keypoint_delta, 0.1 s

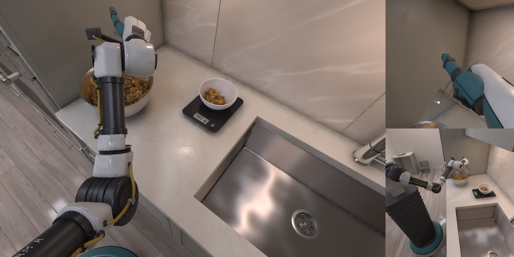R -204 360 595, -53 65 54, 22 -51 83, 0, tips 66 95 79, 23 45 60, 5 46 58, -12 43 53, -29 46 54. Camera 1550, 3 81 58, 100 -4 0

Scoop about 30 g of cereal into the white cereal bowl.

R545502499487482509490482508t498501501i500501497m500502497r500501497l500500500
